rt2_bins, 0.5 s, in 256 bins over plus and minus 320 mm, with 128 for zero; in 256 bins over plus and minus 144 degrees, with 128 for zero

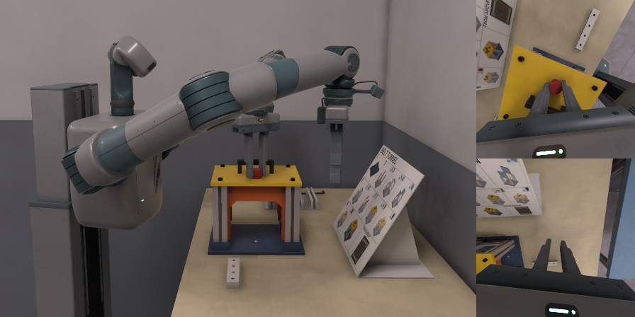R 647 -169 278, 0 1 -100, 2 -100 -1, 24. L 412 82 219, 0 0 -100, -74 -67 0, 30. Base. Camera 720 -1487 580, -22 96 -20, 97 22 0

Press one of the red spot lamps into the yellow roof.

0 128 128 128 128 128 128 206 128 128 128 128 128 128 147 128 128 128
